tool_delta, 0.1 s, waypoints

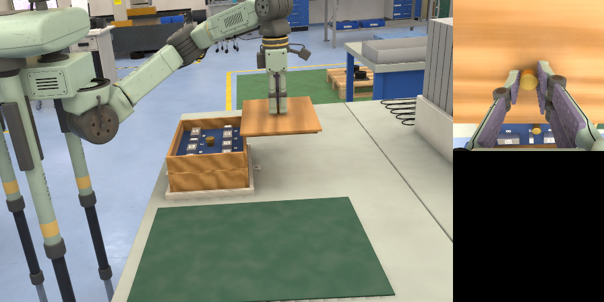R 105 337 1112, 0 100 0, -7 0 -100, 22. Base. Camera 1357, -3 38 93, 100 8 0

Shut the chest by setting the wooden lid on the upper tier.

R440506485500500501478 B500500500
